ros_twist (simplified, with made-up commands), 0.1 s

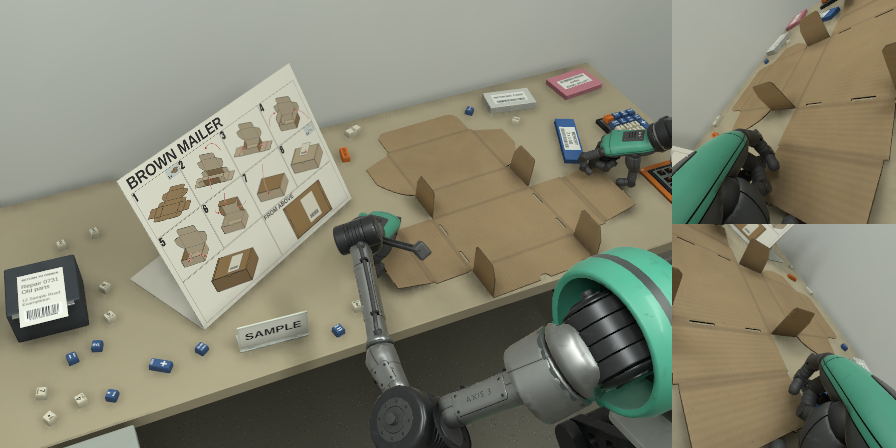R 541 -258 17, 11 11 -99, 71 69 15, 30, tips 14 15 107, 16 78 107, 6 43 75, -10 41 66, -21 39 60. L 547 239 16, 10 -10 -99, -70 70 -14, 30, tips 14 -15 108, 16 -78 107, 6 -43 74, -10 -40 66, -21 -39 60. Base. Camera -315 752 1089, 64 -31 -70, -43 -90 0

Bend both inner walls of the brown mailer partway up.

right_twist: {linear: {x: -0.001, y: 0.039, z: 0.082}, angular: {x: 0.00, y: 0.00, z: 0.00}}
right_gripper: {position: 0.027}
right_thumb: {thumb_x: 0.000, thumb_y: 0.000, thumb_z: 0.000}
right_index: {index_x: 0.000, index_y: 0.000, index_z: 0.000}
right_middle: {middle_x: 0.000, middle_y: 0.000, middle_z: 0.000}
right_ring: {ring_x: 0.000, ring_y: 0.000, ring_z: 0.000}
right_little: {little_x: 0.000, little_y: 0.000, little_z: 0.000}
left_twist: {linear: {x: 0.005, y: -0.043, z: 0.085}, angular: {x: -0.03, y: -0.05, z: -0.05}}
left_gripper: {position: 0.028}
left_thumb: {thumb_x: 0.000, thumb_y: 0.000, thumb_z: 0.000}
left_index: {index_x: 0.000, index_y: 0.000, index_z: 0.000}
left_middle: {middle_x: 0.000, middle_y: 0.000, middle_z: 0.000}
left_ring: {ring_x: 0.000, ring_y: 0.000, ring_z: 0.000}
left_little: {little_x: 0.000, little_y: 0.000, little_z: 0.000}
cmd_vel: {linear: {x: 0.000, y: 0.000}, angular: {z: 0.00}}
